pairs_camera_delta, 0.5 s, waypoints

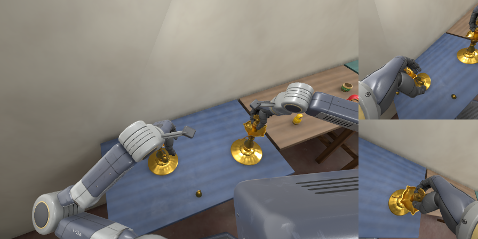R 307 18 763, 0 74 67, -8 -67 74, 18, tips 14 31 124, 23 65 125, 5 64 125, -10 43 56, -22 42 51. L -21 82 635, 26 61 75, 4 77 -64, 44, tips 15 -17 124, 23 -76 125, 7 -77 125, -10 -40 66, -21 -39 60. Base. Camera 842, -8 -63 -77

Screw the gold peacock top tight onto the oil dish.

R: position x=-1 y=-1 z=+1 rotation rx=+4.7 ry=+41.4 rz=+50.1 grip=-15 thumb thumb_x=+6 thumb_y=+29 thumb_z=-12 index index_x=-2 index_y=-16 index_z=-6 middle middle_x=+0 middle_y=-14 middle_z=-7 ring ring_x=+0 ring_y=+0 ring_z=+0 little little_x=+0 little_y=+0 little_z=+0 | L: position x=+0 y=+0 z=+0 thumb thumb_x=+0 thumb_y=+0 thumb_z=+0 index index_x=+0 index_y=+0 index_z=+0 ring ring_x=+0 ring_y=+0 ring_z=+0 little little_x=+0 little_y=+0 little_z=+0 | base forward=+0 left=+0 turn_left=+0.0
